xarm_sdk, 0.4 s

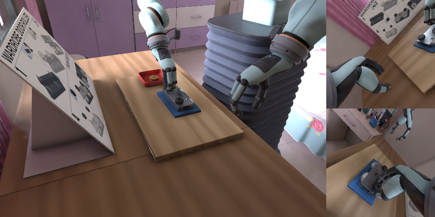R 479 56 57, 1 -1 -100, 26 96 -1, 17, tips 12 24 104, 20 53 105, 6 54 105. L 473 334 129, 0 0 -100, -98 21 0, 33, tips 13 -16 105, 20 -62 105, 5 -62 105. Base. Camera 838 569 392, -46 -69 -55, -83 56 0
right.set_servo_cartesian([478.9, 56.0, 57.3, -179.7, 0.6, 164.8])
right.set_gripper_position(180)
right.move_thumb(12.3, 23.9, 104.1)
right.move_index(19.7, 53.3, 104.7)
right.move_middle(5.5, 53.8, 104.8)
left.set_servo_cartesian([472.8, 333.6, 129.4, 179.9, 0.2, -101.9])
left.set_gripper_position(351)
left.move_thumb(13.1, -16.4, 104.5)
left.move_index(19.9, -62.1, 105.5)
left.move_middle(5.4, -62.3, 105.1)
base.move(0.0, 0.0, 0.0)

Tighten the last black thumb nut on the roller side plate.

right.set_servo_cartesian([477.1, 55.3, 57.0, -179.3, 0.0, 139.7])
right.set_gripper_position(7)
right.move_thumb(14.5, 40.5, 99.1)
right.move_index(19.2, 47.4, 103.6)
right.move_middle(4.7, 46.0, 101.9)
left.set_servo_cartesian([473.2, 334.1, 129.2, 179.9, 0.2, -101.9])
left.set_gripper_position(352)
left.move_thumb(13.1, -16.3, 104.5)
left.move_index(19.9, -62.2, 105.4)
left.move_middle(5.4, -62.1, 105.1)
base.move(-0.1, 0.0, 0.0)
